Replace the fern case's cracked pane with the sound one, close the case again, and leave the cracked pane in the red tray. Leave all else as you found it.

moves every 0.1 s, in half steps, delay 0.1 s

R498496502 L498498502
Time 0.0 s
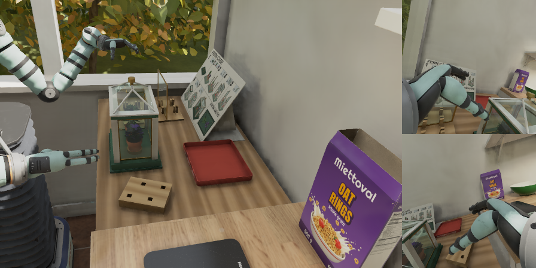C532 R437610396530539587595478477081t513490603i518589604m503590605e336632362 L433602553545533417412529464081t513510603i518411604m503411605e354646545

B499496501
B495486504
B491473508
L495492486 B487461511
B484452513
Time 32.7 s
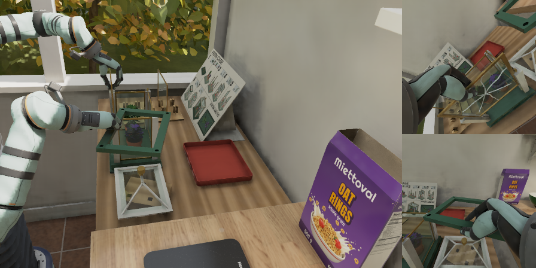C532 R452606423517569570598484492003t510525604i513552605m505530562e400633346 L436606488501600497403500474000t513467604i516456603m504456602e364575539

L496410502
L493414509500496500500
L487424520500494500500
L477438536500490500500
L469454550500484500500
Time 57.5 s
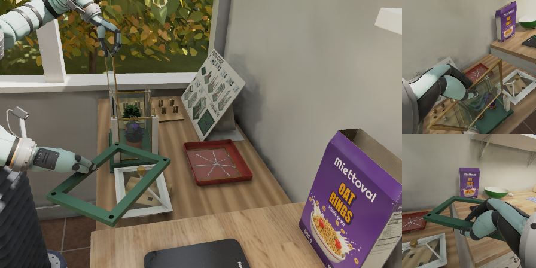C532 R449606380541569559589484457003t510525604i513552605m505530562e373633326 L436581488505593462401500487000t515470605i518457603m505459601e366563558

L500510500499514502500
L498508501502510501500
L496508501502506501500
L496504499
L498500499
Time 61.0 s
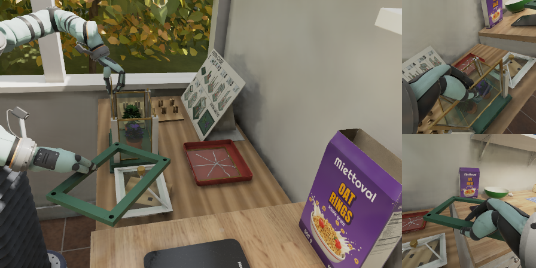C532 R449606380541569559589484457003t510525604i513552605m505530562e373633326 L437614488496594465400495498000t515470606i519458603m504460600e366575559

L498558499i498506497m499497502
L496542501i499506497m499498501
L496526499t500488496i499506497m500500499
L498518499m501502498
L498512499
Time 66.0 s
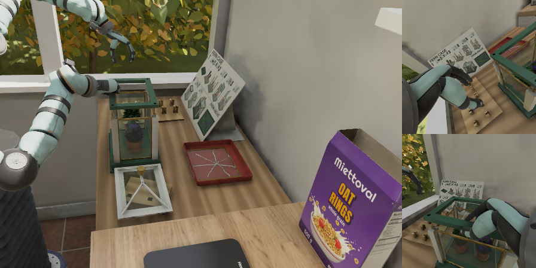C532 R436613487495567574597486520003t510525604i513552605m505530562e408612379 L433605542505597477403499474044t513489605i518433606m504432605e336548557

R498520499500500500500
R498522499
R498518499500500500500
R499516498
R499514498
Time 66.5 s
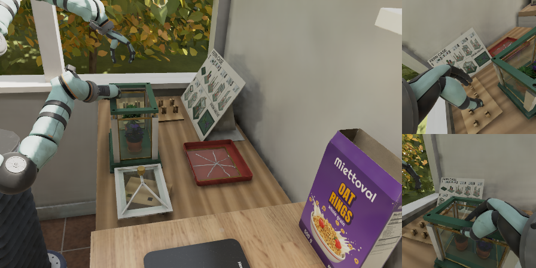C532 R436618488494567574597486520003t510525604i513552605m505530562e407615380 L433605542505597477403499474044t513489605i518433606m504432605e336548557

R497512497
R497508497
R499502498
R499498498
hold
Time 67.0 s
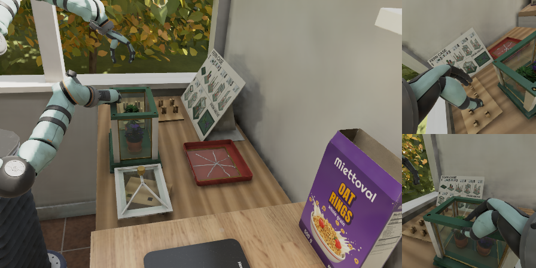C532 R436622488494567574597487520003t510525604i513552605m505530562e406617379 L433605542505597477403499474044t513489605i518433606m504432605e336548557

R497496497
R497496497500500500500t503521492i504478490m500500501
Rt501507498i501492498
Rt500499500i500501500m500500499
R499494496t500499500i499501500m500500499
R499494496t500499500i500502500
R497494495t500498500i500502500
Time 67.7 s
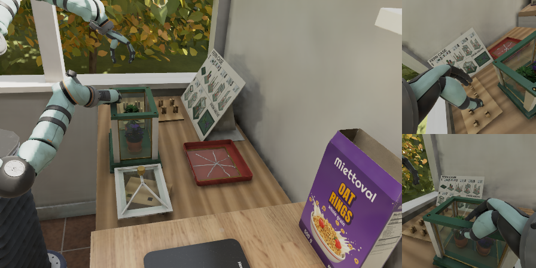C532 R436621487494567574597487520006t510523604i513554605m505530561e406617379 L433605542505597477403499474044t513489605i518433606m504432605e336548557

R498492493t501495500i500505500m500501501
R498480485t502489500i500511500m500503502
R499468475t502485500i500515500m500503501
R501458463t502484500i500517500m500504501e515476471
R506452452m500504500
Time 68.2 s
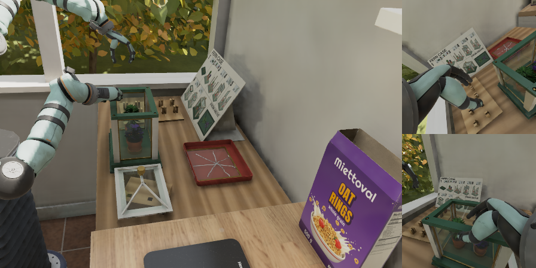C532 R436617483494567574597487520025t511512604i513567606m505532563e407615376 L433605542505597477403499474044t513489605i518433606m504432605e336548557

R513460435497502503500
R522468421494504505500m500502500
R526476414494506506500
R530484407494508506500
R533486406494506506500
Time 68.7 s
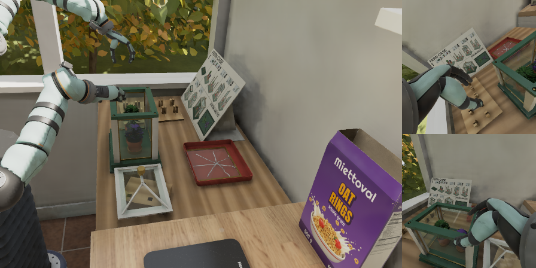C532 R442608463495570572598491516041t512503604i513576606m505536563e410609361 L433605542505597477403499474044t513489605i518433606m504432605e336548557

R535488406494506506500
R537496407491508508500
R540504410491508508500
R543516415491508508500
R546528418491508508500
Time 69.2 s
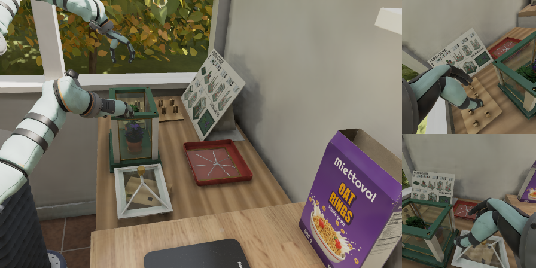C532 R453608438495574567600498509041t512503604i513576606m505536563e406603342 L433605542505597477403499474044t513489605i518433606m504432605e336548557

R550540425491510508500
R550548432491510508500
R548554439491510508500
R543556448492508506500
R530560476493506504500
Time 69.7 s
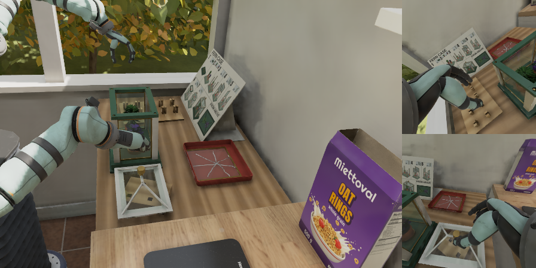C532 R467622419494578562600507501041t512503604i513576606m505536563e402604334 L433605542505597477403499474044t513489605i518433606m504432605e336548557

R513560504495504503500
R503548518
R497534518
R495516511
hold
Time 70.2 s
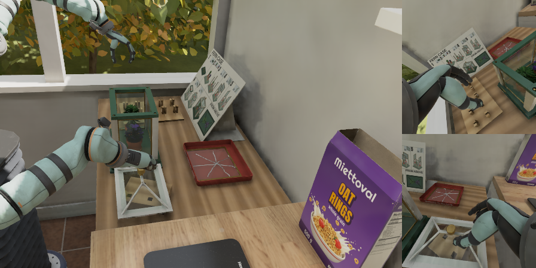C532 R470636420494580560600509499041t512503604i513576606m505536563e401610338 L433605542505597477403499474044t513489605i518433606m504432605e336548557

hold
R499496498
hold
Rt500499500i500502500m500500503
Rt500495501i502507500m500503517
Rt500490500i504509500m499521536
Rt500489499i505510499m498541538
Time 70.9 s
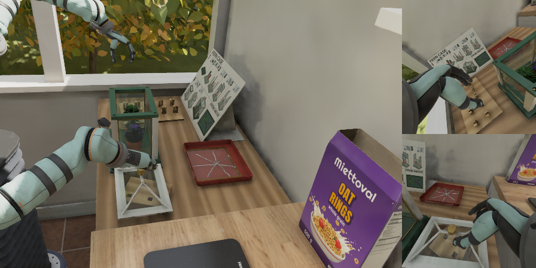C532 R470636420494580560600509498043t512501604i513578606m505536567e401611338 L433605542505597477403499474044t513489605i518433606m504432605e336548557

Rt500491499i503507499m499550526
hold
Rm500520501
hold
R498500499t500502501i500497501m500497500
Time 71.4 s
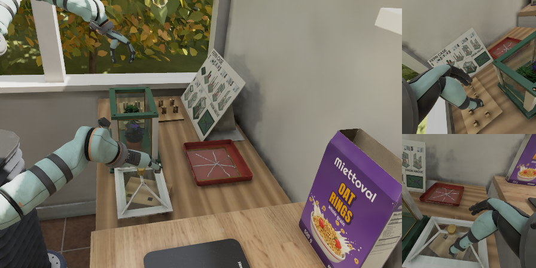C532 R470636420494580560600509498081t512489603i517588605m503587606e401611338 L433605542505597477403499474044t513489605i518433606m504432605e336548557

R496510507t500508502i500492501m500490500
R493524517t500512502i500488501m500489500
R492532525t500512501m500489500
R494532527t501510500m500489500
R495530524i500495499m500488500
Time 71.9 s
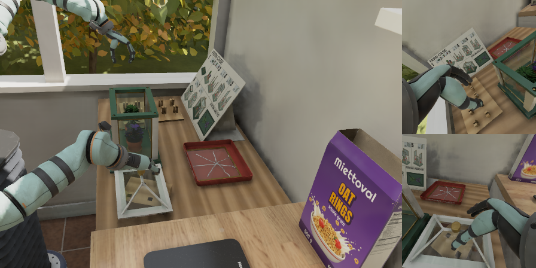C532 R469641424494580560600509498066t512499606i517576607m503578606e401614341 L433605542505597477403499474044t513489605i518433606m504432605e336548557

R495524517t500504498i500492499m500488499
R495512509t500507499i500491499m500495499
Rt500510500i500491500m500495500
Rt500504500i500495500
Rt500504500i500496500
